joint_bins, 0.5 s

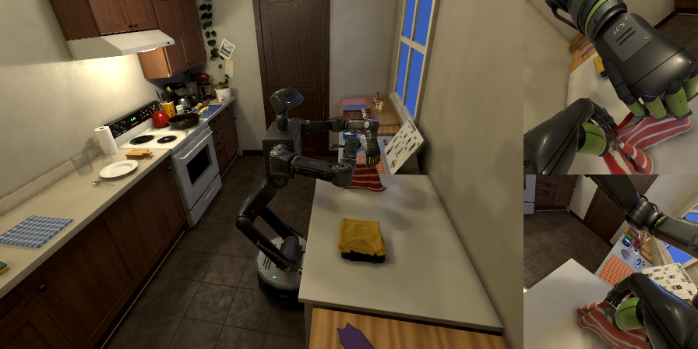R joints 87 23 -85 108 96 -54 -10, 366 79 991, -2 7 -100, -4 100 7, 0, tips 16 43 122, 22 59 126, 5 58 124, -13 55 122, -28 56 109. L joints 78 36 -67 91 98 -78 -34, 488 89 989, -1 7 -100, -7 99 8, 1, tips 16 -44 122, 21 -60 125, 4 -60 125, -13 -57 122, -28 -58 109. Torso joints 412. Base. Camera 335 -1423 1795, -27 83 -49, 96 25 -11

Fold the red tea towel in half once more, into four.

128 128 128 128 128 128 128 0 128 128 128 128 128 128 128 128 128 128 128 128 128 128 128 128 128 128 128 128 128 128 50 127 148 133 128 118 131 128 124 129 128 122 128 129 122 128 128 128 128 128
